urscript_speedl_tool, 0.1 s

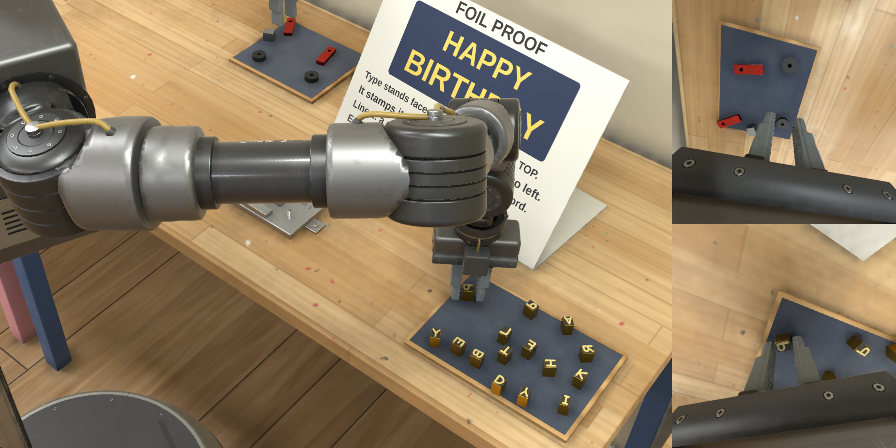R 190 1024 889, 0 100 0, 100 0 -7, 23. L -83 932 1432, 0 100 0, -63 0 -78, 23. Base. Camera 1055, 0 71 70, 100 -1 0

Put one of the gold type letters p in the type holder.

speedl(in_tool([0.000, 0.000, 0.000, 0.01, 0.04, 0.04]), a=5) # right
rq_move(202) # right
speedl(in_tool([0.000, 0.000, 0.000, 0.00, 0.00, 0.00]), a=5) # left
rq_move(202) # left
set_base([0.000, 0.000, 0.00])
